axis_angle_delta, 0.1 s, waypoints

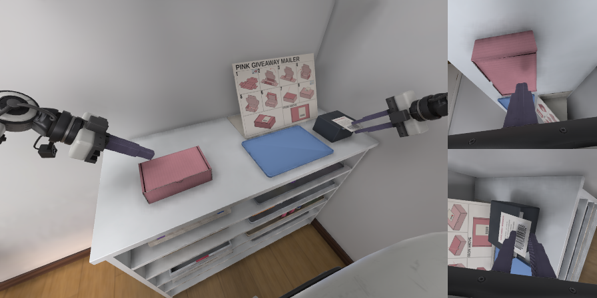R 449 -713 84, 67 2 -74, -74 -3 -67, 25. L 554 41 114, 4 -71 -70, 100 5 0, 0. Base. Head -22 42. Camera 147 -31 450, 69 -28 -67, -37 -93 0

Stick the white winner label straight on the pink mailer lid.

right position: 0.0 0.0 0.0; rotation: 0.27 0.96 0.05 0.4; gripper: 0.0
left position: 0.1 0.0 0.0
base: 0.0 0.0 0.0
head: 0.2 0.0
